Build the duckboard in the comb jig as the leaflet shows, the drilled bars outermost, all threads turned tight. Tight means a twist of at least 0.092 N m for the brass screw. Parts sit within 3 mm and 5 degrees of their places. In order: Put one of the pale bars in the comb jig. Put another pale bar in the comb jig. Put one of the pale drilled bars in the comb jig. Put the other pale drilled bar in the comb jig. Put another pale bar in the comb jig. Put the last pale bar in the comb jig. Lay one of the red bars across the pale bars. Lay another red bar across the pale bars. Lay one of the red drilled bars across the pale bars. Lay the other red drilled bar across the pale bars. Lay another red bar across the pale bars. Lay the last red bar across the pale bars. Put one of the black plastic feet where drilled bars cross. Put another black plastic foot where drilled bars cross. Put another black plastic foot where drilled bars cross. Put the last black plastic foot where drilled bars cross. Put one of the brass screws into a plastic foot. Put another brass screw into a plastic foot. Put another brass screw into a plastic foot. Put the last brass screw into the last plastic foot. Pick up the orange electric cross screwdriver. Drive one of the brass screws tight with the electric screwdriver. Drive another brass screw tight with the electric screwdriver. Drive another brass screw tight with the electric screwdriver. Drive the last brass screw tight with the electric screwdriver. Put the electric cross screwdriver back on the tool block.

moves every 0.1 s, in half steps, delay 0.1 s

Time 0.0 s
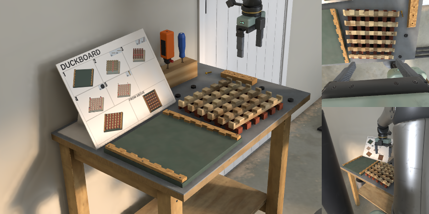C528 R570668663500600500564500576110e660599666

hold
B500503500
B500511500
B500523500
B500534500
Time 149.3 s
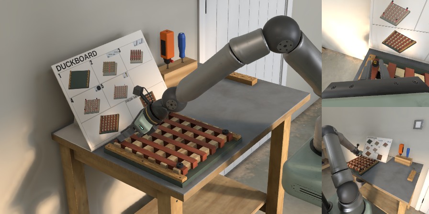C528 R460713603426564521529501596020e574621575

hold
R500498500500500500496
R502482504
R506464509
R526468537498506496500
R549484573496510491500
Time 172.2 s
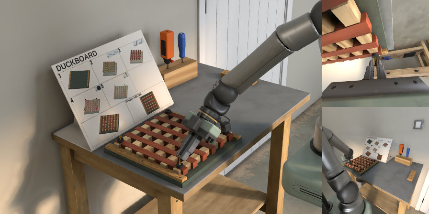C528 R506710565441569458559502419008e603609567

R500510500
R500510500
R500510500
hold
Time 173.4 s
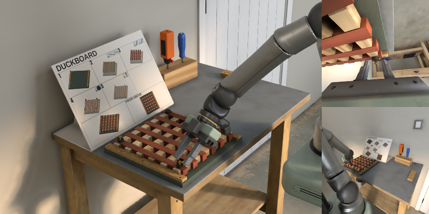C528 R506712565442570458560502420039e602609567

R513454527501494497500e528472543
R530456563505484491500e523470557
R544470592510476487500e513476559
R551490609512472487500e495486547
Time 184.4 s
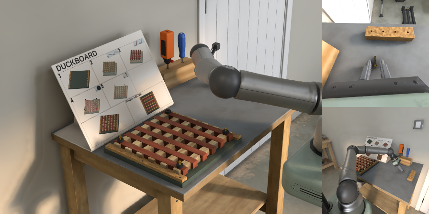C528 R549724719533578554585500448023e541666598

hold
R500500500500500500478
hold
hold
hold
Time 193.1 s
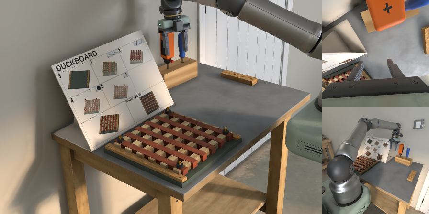C528 R509683705506600492583500556066e551613632

R508520572516468513500
R503516544509486507500
R501510519
hold
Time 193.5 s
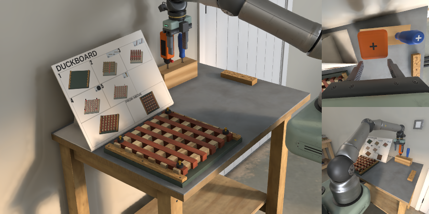C528 R510687716500600500573500569066e552615637

R500500500
hold
R498500501
R489500511
R480500521501498502500
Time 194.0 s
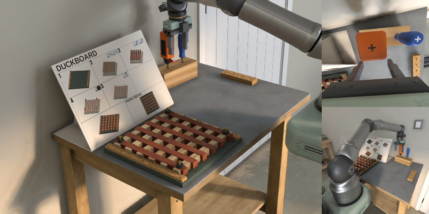C528 R510687717500600501573500568066e552616638

R472502531
R467502535501498502500
R472504531
R479504522499498503500
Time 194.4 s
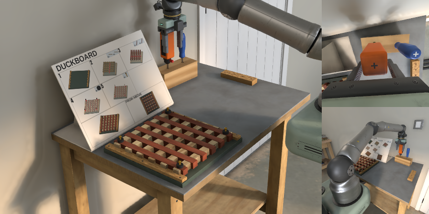C528 R503687724499600501572500569066e554623648

R483502518
R486504514
hold
R498502501
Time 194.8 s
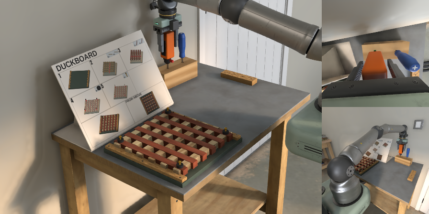C528 R500688727498600501572501570066e555628654

hold
R500500500500500500460
R500500500500500500460
R500500500500500500460
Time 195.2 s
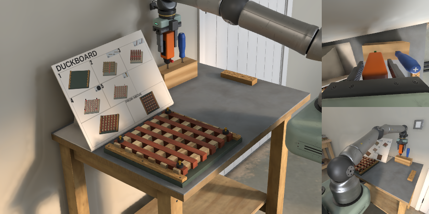C528 R500688727498600501572501570044e555628654

R500500500500500500490
R500500500500500500490
R500500500500500500490
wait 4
R501480497501500502500
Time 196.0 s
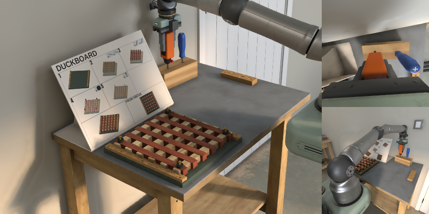C528 R500688727498600501572501570042e555628654

R501458497
R503440497503500503500
R504434498502500506500
R503430497e509472490
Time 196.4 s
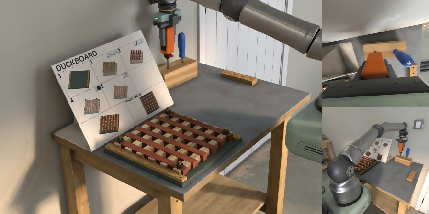C528 R501679727497600502572501570042e557621652

R504432490501500502500
R506438461
R509446427
R510468399
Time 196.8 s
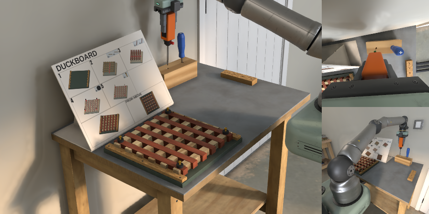C528 R502665721495600503572502570042e556611642

R511490383498502496500
R511498374e497450376
R508500371498500496500e505458381
R504502373498500496500
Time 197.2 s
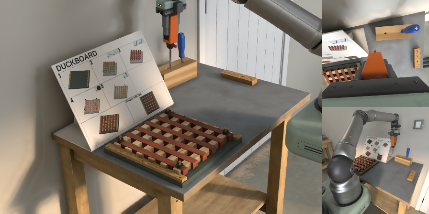C528 R504663695496600502572502569042e556598615

R498504373498502494500
R490504375
R482506378497500497500e516486418
R477514384
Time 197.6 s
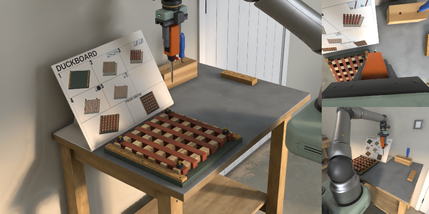C528 R502664664499600500573501569042e560592595

R472522399
R481530437499500498500
R493534473
R498524494
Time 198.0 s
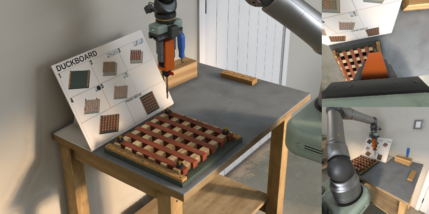C528 R498670649500600500573500569042e561594586

hold
hold
hold
R502502499
R504506498
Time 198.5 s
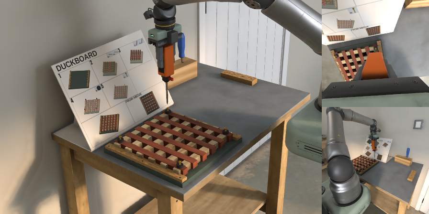C528 R498672649500600500573500569042e560594586

R504510498500502500500
R502512499
R500512500
R498512501
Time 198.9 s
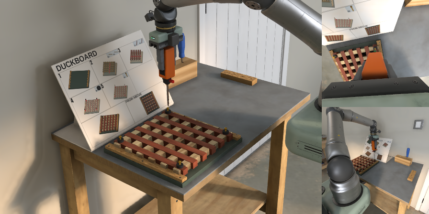C528 R499675649500600500573500568042e560595586

R500510500
R502512499
R501514497
R499518498
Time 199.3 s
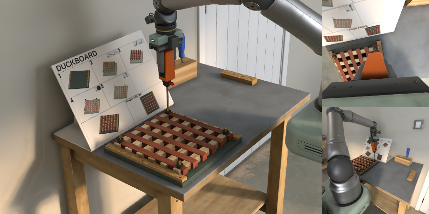C528 R499676649499600500573501568042e560595586

R499520498
R500522500
hold
R499522498
